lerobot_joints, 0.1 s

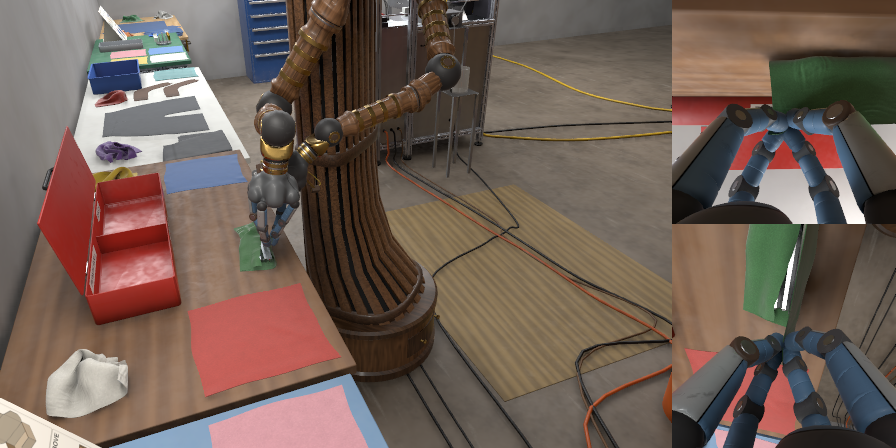R joints -12 -35 76 119 26 -103 -60, 60 -703 938, -10 -14 -99, 98 13 -12, 0, tips 0 -11 182, 14 0 178, 3 7 182, -11 -2 181. L joints -48 49 -92 75 53 -23 -49, -91 -553 941, -52 -63 -57, 81 -14 -57, 7, tips 0 15 176, 8 3 173, 0 -11 174, -10 0 173. Torso joints 533. Base. Camera 726 -1552 1599, -42 75 -51, 88 47 -3
{"right_j1.pos": -12.5, "right_j2.pos": -35.1, "right_j3.pos": 76.4, "right_j4.pos": 118.5, "right_j5.pos": 25.7, "right_j6.pos": -103.1, "right_j7.pos": -60.3, "right_grip.pos": 0, "right_thumb_x.pos": 0.0, "right_thumb_y.pos": -10.9, "right_thumb_z.pos": 181.5, "right_index_x.pos": 14.1, "right_index_y.pos": 0.0, "right_index_z.pos": 178.2, "right_middle_x.pos": 2.7, "right_middle_y.pos": 6.9, "right_middle_z.pos": 182.2, "right_ring_x.pos": -10.7, "right_ring_y.pos": -1.8, "right_ring_z.pos": 181.2, "left_j1.pos": -48.0, "left_j2.pos": 48.8, "left_j3.pos": -92.3, "left_j4.pos": 74.7, "left_j5.pos": 53.4, "left_j6.pos": -23.2, "left_j7.pos": -49.4, "left_grip.pos": 3, "left_thumb_x.pos": 0.0, "left_thumb_y.pos": 15.3, "left_thumb_z.pos": 176.3, "left_index_x.pos": 8.0, "left_index_y.pos": 2.7, "left_index_z.pos": 172.6, "left_middle_x.pos": -0.4, "left_middle_y.pos": -11.1, "left_middle_z.pos": 174.2, "left_ring_x.pos": -10.1, "left_ring_y.pos": -0.3, "left_ring_z.pos": 173.4, "t1.pos": 532.8, "forward.pos": 0.0, "left.pos": 0.0, "turn_left.pos": 0.0}

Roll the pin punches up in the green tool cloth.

{"right_j1.pos": -12.9, "right_j2.pos": -35.1, "right_j3.pos": 76.7, "right_j4.pos": 118.3, "right_j5.pos": 25.6, "right_j6.pos": -103.1, "right_j7.pos": -60.3, "right_grip.pos": 0, "right_thumb_x.pos": 0.0, "right_thumb_y.pos": 9.9, "right_thumb_z.pos": 169.1, "right_index_x.pos": -5.4, "right_index_y.pos": -0.3, "right_index_z.pos": 166.1, "right_middle_x.pos": -0.2, "right_middle_y.pos": -20.9, "right_middle_z.pos": 166.0, "right_ring_x.pos": 15.5, "right_ring_y.pos": -0.2, "right_ring_z.pos": 164.0, "left_j1.pos": -48.1, "left_j2.pos": 48.8, "left_j3.pos": -92.3, "left_j4.pos": 74.7, "left_j5.pos": 53.3, "left_j6.pos": -23.2, "left_j7.pos": -49.4, "left_grip.pos": 0, "left_thumb_x.pos": 0.0, "left_thumb_y.pos": 5.8, "left_thumb_z.pos": 170.7, "left_index_x.pos": -1.1, "left_index_y.pos": 0.4, "left_index_z.pos": 167.1, "left_middle_x.pos": -0.2, "left_middle_y.pos": 1.0, "left_middle_z.pos": 166.8, "left_ring_x.pos": -0.1, "left_ring_y.pos": 0.5, "left_ring_z.pos": 167.0, "t1.pos": 532.9, "forward.pos": 0.0, "left.pos": 0.0, "turn_left.pos": 0.0}
